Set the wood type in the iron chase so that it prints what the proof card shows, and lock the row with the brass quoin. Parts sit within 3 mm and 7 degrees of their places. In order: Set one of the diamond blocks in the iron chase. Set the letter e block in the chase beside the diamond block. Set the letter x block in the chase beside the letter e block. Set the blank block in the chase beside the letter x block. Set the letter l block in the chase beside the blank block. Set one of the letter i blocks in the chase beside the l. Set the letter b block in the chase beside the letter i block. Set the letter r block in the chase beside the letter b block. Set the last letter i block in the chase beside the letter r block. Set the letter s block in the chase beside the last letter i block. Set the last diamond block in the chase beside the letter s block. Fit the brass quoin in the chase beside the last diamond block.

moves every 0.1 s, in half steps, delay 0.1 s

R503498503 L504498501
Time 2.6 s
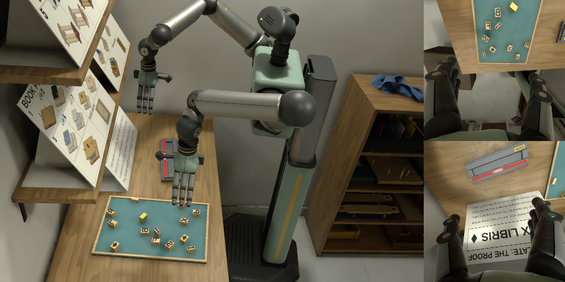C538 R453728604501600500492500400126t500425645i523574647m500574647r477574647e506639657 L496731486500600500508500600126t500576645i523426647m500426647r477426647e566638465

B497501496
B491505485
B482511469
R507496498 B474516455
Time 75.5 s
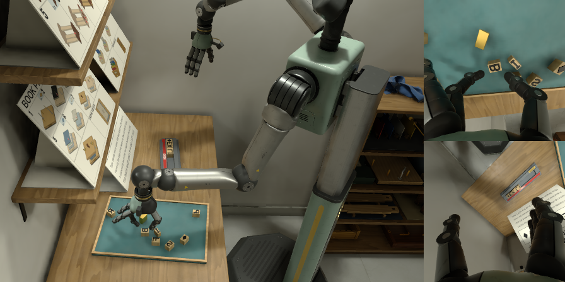C538 R505697630501600500446500416126t500425645i523574647m500574647r477574647e576608653 L462788490500600500597500477035t500527645i523398629m500474646r477398629e549743512

L502522501t500496500m500505500
L502518501
L502510501t500496500m500505500
L504504501t500499500m500501500
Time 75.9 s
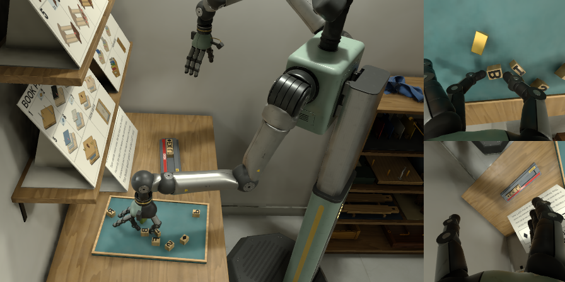C538 R505697630501600500446500416126t500425645i523574647m500574647r477574647e576608653 L462793490500600500597500477029t500524644i523398629m500478646r477398629e550743512

Lt500497499i500501501m500506498r500501501
Lt500492498i500506505m500513496r500505504
Lt500489497m500517494r500506505
Li500506505r500506505
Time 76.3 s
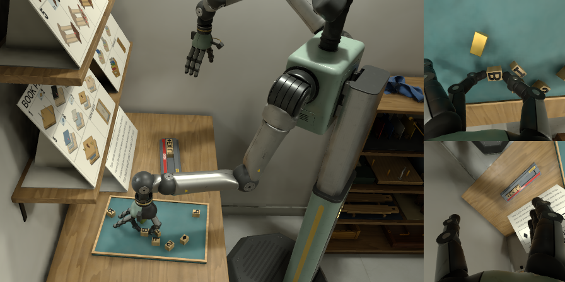C538 R505697630501600500446500416126t500425645i523574647m500574647r477574647e576608653 L462794491500600500597500477025t500523644i523399630m500480646r477399630e550743512

L502486501t500488496i500506505m500516494r500506505
L502464501i500506505r500506505
L503448510i500507505r500507505
L506444530500498500500i500507504r500506504
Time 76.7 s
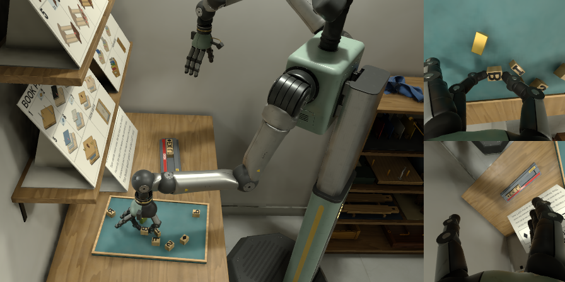C538 R505697630501600500446500416126t500425645i523574647m500574647r477574647e576608653 L462791491500600500597500477023t500522644i523406636m500481646r477406636e550743512

L510456559
L513478586500496500500i500506503r500504502
L516494602500496500500i500507504r500504502
L516498606500496500500
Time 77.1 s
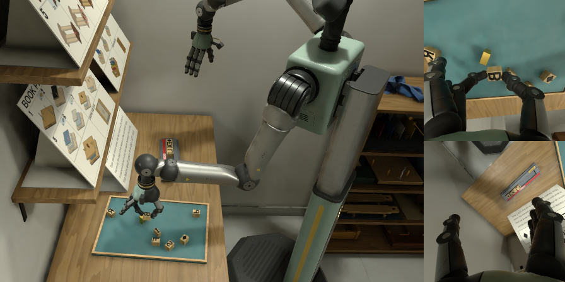C538 R505697630501600500446501416126t500425645i523574647m500574647r477574647e576608653 L464783502500600500598500479023t500522644i523413641m500481646r477412640e552744515

L514496606500494500500i500507503r500505502
L516498606
L517498604502496501500r500505502
L516498606502494501500r500505502
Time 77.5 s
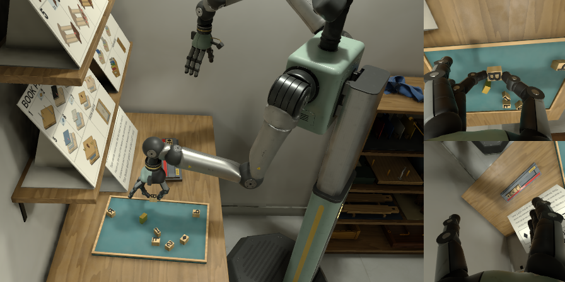C538 R505697630501600500446501416126t500425645i523574647m500574647r477574647e576608653 L467783525500600499598500482023t500522644i523421645m500481646r477418643e555744518

L516498606
L515498608502496501500
L516498606503496499500
L516498606503496499500
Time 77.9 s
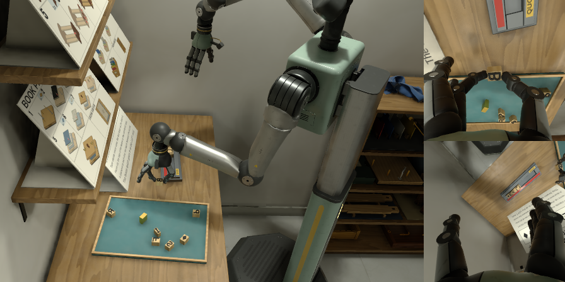C538 R505697630501600500446500416126t500425645i523574647m500574647r477574647e576608653 L470783548500600500599500486023t500522644i523422645m500481646r477422645e555744521

L515500608500494500500
L514502606
L516504606502496501500
L517504604502496501500
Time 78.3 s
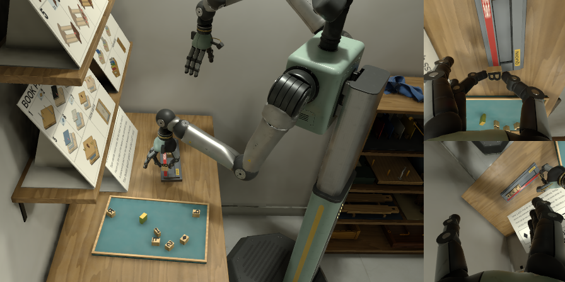C538 R505697630501600500446501416126t500425645i523574647m500574647r477574647e576608653 L474783571500600499599500489023t500522644i523422645m500481646r477423645e551743527

L515502591502496501500
L512500571
L509500544502498501500
L504498518
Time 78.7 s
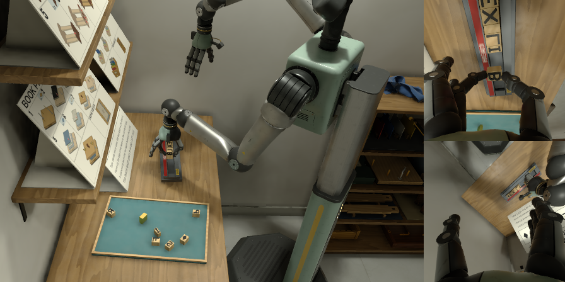C538 R505697630501600500446500416126t500425645i523574647m500574647r477574647e576608653 L477784591500600500600500492023t500522644i523422645m500481646r477423645e547740535

hold
hold
hold
L503510503500498500500
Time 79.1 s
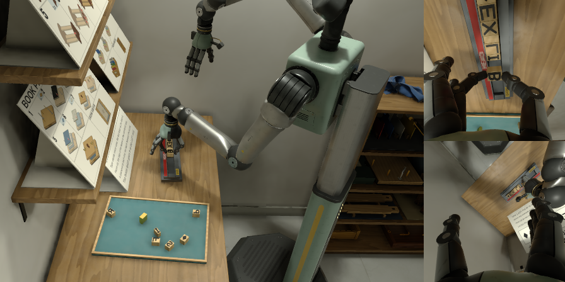C538 R505697630501600500446500416126t500425645i523574647m500574647r477574647e576608653 L477784593500600500600500492023t500522644i523422645m500481646r477423645e547740537

L502522505500494500500
L503524503
L502520501500498500500
L503516499
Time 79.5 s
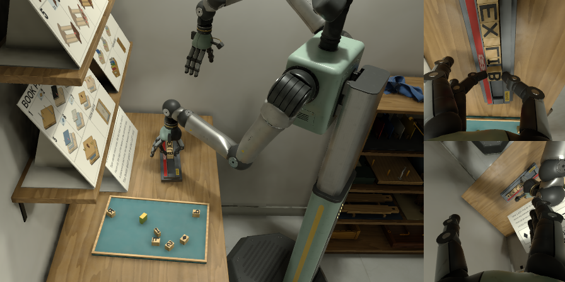C538 R505697630501600500446500416126t500425645i523574647m500574647r477574647e576608653 L477788594500600500600500495023t500522644i523422645m500481646r477423645e547740537

L502512501
L503508503
L502502505t500492497m500512496
L500498506t500497499m500504499
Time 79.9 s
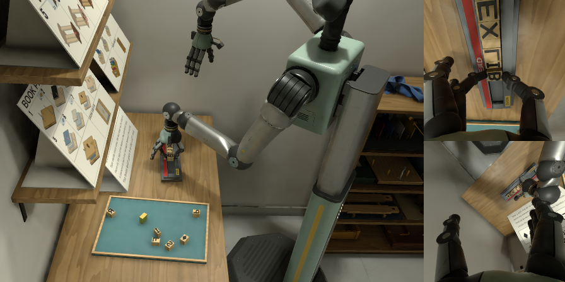C538 R505697630501600500446500416126t500425645i523574647m500574647r477574647e576608653 L477792594500600500600500495023t500522644i523422645m500481646r477423645e547740537

L500496504t500501500m500499500
hold
L502498501t500501500
Lt500501500m500500499
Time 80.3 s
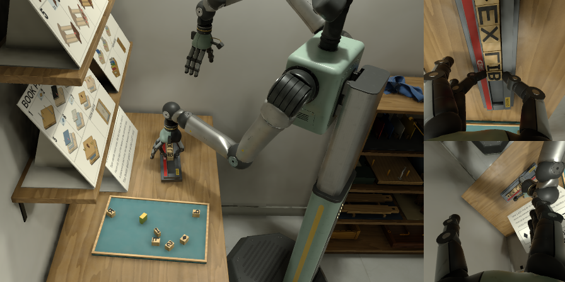C538 R505697630501600500446500416126t500425645i523574647m500574647r477574647e576608653 L477791595500600500600500495026t500523644i523422645m500479646r477423645e547740538

Lt500503500i500498499m500497500r500498499
Lt500504500m500496500
L502496501m500497500
L503478499t500502500i500491495m500498500r500490495
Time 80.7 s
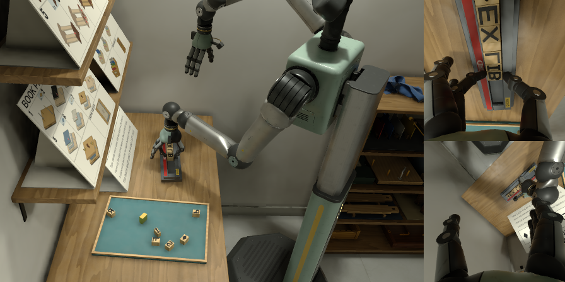C538 R505697630501600500446500416126t500425645i523574647m500574647r477574647e576608653 L477792595500600500600500495031t500525644i523421644m500477646r477422644e547740538

L501458496500496500500i500484491m500499500r500484491
L489458483500478500500
L478468468500458500500t500501501i500489493m500498501r500488492
L470482459500444500500i500491493r500491493
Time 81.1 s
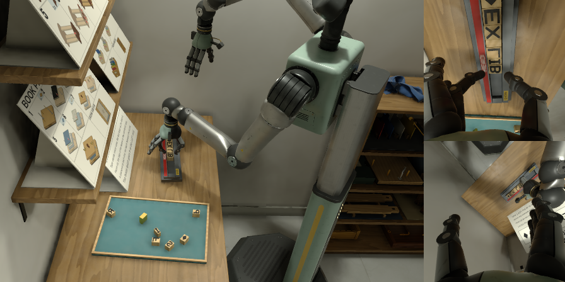C538 R505697630501600500446500416126t500425645i523574647m500574647r477574647e576608653 L476785594500600500600500502034t500527644i523408637m500475646r477409638e546739537

L469492457500440500500t500501500i500492494r500492494
L469496452500440500500
L469496450500440500500i500497497m500499500r500497497
L471496447498440499500r500499499
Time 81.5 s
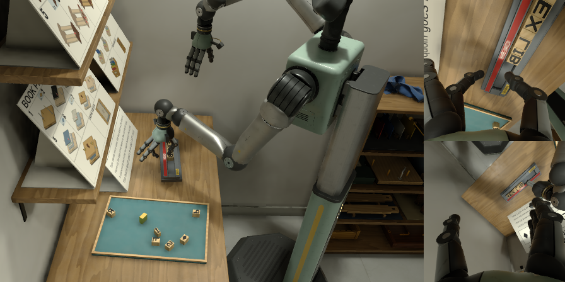C538 R505697630501600500446500416126t500425645i523574647m500574647r477574647e576608653 L469783585500600501590500545037t500528645i523398630m500474647r477398630e542739534

L472494438498440499500
L472492426500442500500i500499499
L474492414500442500500t500501500
L479492407500444500500
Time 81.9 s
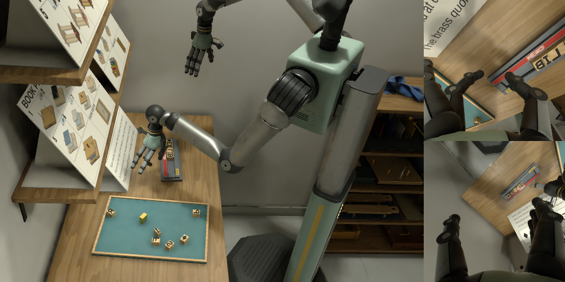C538 R505697630501600500446500416126t500425645i523574647m500574647r477574647e576608653 L462782571500600500561500579038t500528645i523398629m500473647r477397629e539738528

L482492404500446500500
L481490401498446499500
L477492402498446499500m500499500
L472494409498444499500
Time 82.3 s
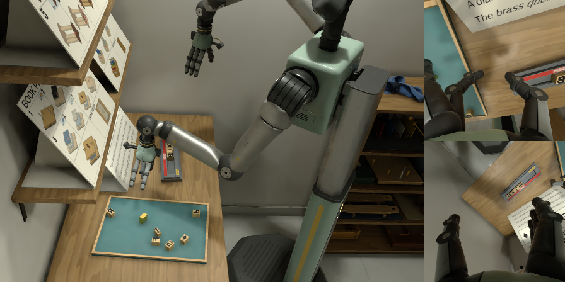C538 R505697630501600500446500416126t500425645i523574647m500574647r477574647e576608653 L456780550500600501523499597038t500529645i523398629m500473647r477397629e537738519

L466498413500442500500
L459500421500440500500
L454504428498440499500
L448504438498440499500
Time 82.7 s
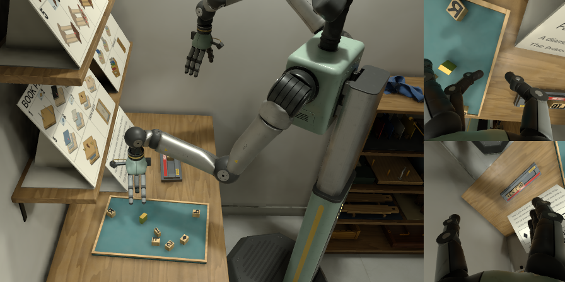C538 R505697630501600500446500416126t500425645i523574647m500574647r477574647e576608653 L448781531500600501479499598039t500529645i523398629m500472647r477397629e532736514

L444508443500440500500
L443508447497440501500
L444508449497444501500
L453506459499454502500
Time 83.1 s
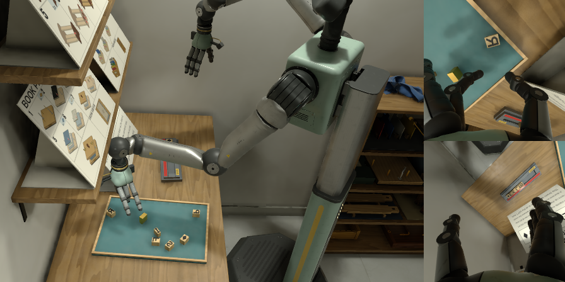C538 R505697630501600500446500416126t500425645i523574647m500574647r477574647e576608653 L436783518501600501438500579039t500529645i523398629m500472647r477397629e521729517

L470504472500466500500
L487500484497482501500
L498496495497494501500
hold
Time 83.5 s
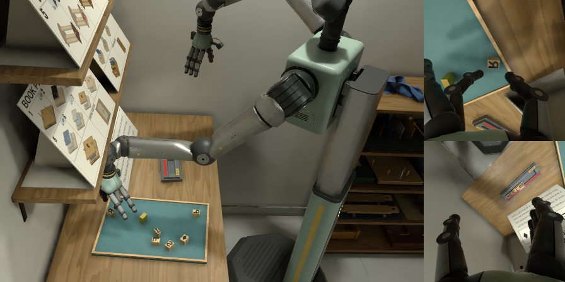C538 R505697630501600500446500416126t500425645i523574647m500574647r477574647e576608653 L428784511500600501420500560039t500529645i523398629m500472647r477397629e512721520

hold
hold
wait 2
L504496501
hold
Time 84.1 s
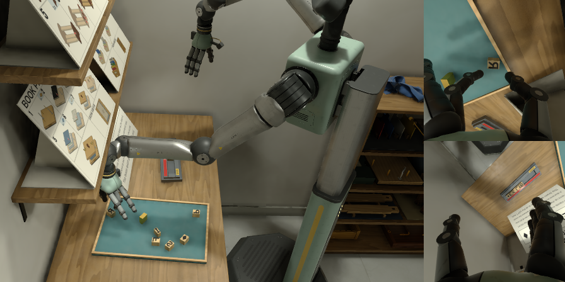C538 R505697630501600500446500416126t500425645i523574647m500574647r477574647e576608653 L428784511500600500419500559039t500529645i523398629m500472647r477397629e512721520

hold
L503512497
L503526492500498500500
L502528494
L503526499499498502500t500499500m500502500
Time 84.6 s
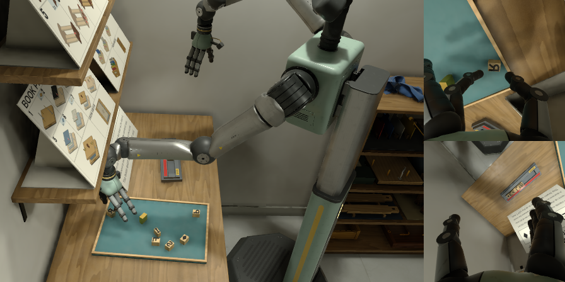C538 R505697630501600500446500416126t500425645i523574647m500574647r477574647e576608653 L428787511501600500419500559039t500529645i523398629m500472647r477397629e512721521

L504524500t500496500m500506500
L504520500
L503512499t500496500m500506500
L502506501t500496501m500505500
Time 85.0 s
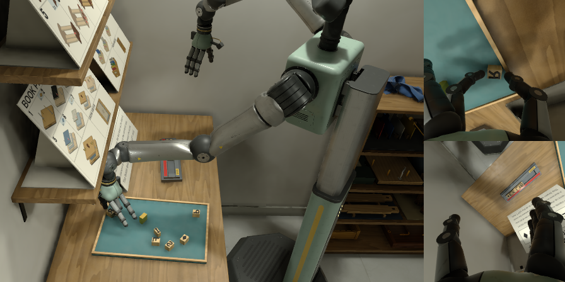C538 R505697630501600500446500416126t500425645i523574647m500574647r477574647e576608653 L428793510500600500419500558033t500527645i523398629m500476647r477397629e512721523

Lt500496501
Lt500498500m500501499
Lt500496499i500501501m500507498r500501501
Lt500493497i500503503m500514495r500506505
